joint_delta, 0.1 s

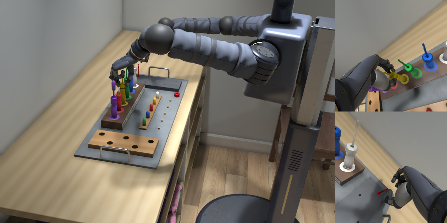R joints 70 37 -71 80 -119 50 -162, 688 -156 102, 11 5 -99, 89 44 12, 13, tips 18 27 106, 17 67 108, 6 43 74, -10 40 66, -22 39 60. L joints 109 31 -119 101 64 -69 93, 599 154 144, -2 4 -100, -96 -28 1, 16, tips 16 -31 124, 24 -64 126, 6 -62 125, -10 -40 59, -21 -40 54. Torso joints 681. Base. Camera -102 1437 854, 32 -81 -50, -92 -39 5

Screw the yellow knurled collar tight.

R500500500500500500500501t500500500i500500500m500500500r500500500l500500500 L508570486518511674246485t500488496i499508498m500505498r500499498l500500498 B500500500
